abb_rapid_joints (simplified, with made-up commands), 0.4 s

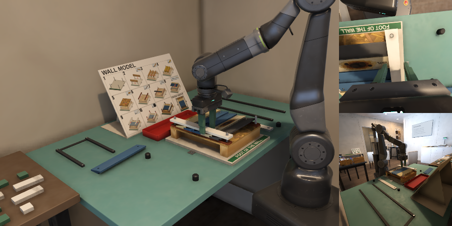R joints -40 11 107 0 62 26, 355 159 83, 0 0 -100, -24 97 0, 46. Torso joints 298. Base. Camera -444 788 534, 80 -48 -36, -53 -85 -5
MoveAbsJ [-39.6,11.0,106.8,-0.2,62.2,25.5], v10, fine, tool0;
g_MoveTo 45.7;
Set_torso [298.4];
Set_base [0.0,0.0,0.0];

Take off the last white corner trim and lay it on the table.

MoveAbsJ [-39.6,11.3,106.8,-0.3,62.0,25.5], v10, fine, tool0;
g_MoveTo 0.1;
Set_base [0.0,0.1,0.0];
